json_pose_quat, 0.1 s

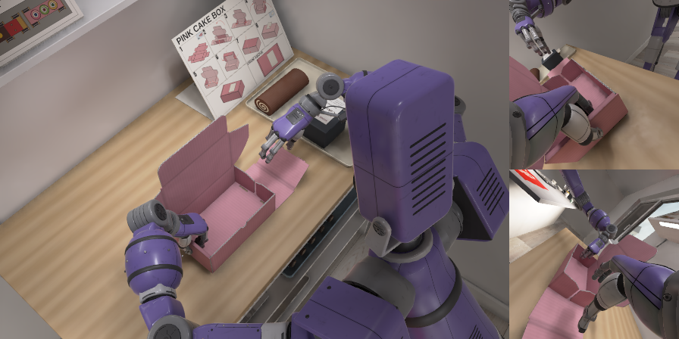R 489 -196 144, 22 26 -94, 16 94 29, 78, tips 15 0 124, 23 92 125, 6 95 125, -10 41 66. L 514 130 48, 2 12 -99, 24 96 12, 4, tips 17 -34 124, 22 -55 125, 6 -52 123, -10 -43 56. Base. Camera 0 474 1178, 39 -45 -80, -78 -63 -2
{"right": {"position": [0.489, -0.196, 0.144], "rotation": [0.100, 0.094, 0.981, 0.140], "gripper": 0.078, "thumb": [0.015, 0.000, 0.124], "index": [0.023, 0.092, 0.125], "middle": [0.006, 0.095, 0.125], "ring": [-0.010, 0.041, 0.066]}, "left": {"position": [0.514, 0.130, 0.048], "rotation": [0.001, 0.120, 0.991, 0.060], "gripper": 0.004, "thumb": [0.017, -0.034, 0.124], "index": [0.022, -0.055, 0.125], "middle": [0.006, -0.052, 0.123], "ring": [-0.010, -0.043, 0.056]}, "base": [0.000, 0.000, 0.000]}

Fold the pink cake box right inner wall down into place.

{"right": {"position": [0.491, -0.205, 0.137], "rotation": [0.102, 0.095, 0.979, 0.150], "gripper": 0.065, "thumb": [0.015, 0.003, 0.124], "index": [0.023, 0.080, 0.125], "middle": [0.006, 0.083, 0.125]}, "left": {"position": [0.514, 0.128, 0.043], "rotation": [0.001, 0.122, 0.991, 0.060], "gripper": 0.000, "thumb": [0.014, -0.053, 0.117], "index": [0.022, -0.048, 0.122], "middle": [0.006, -0.049, 0.122]}}
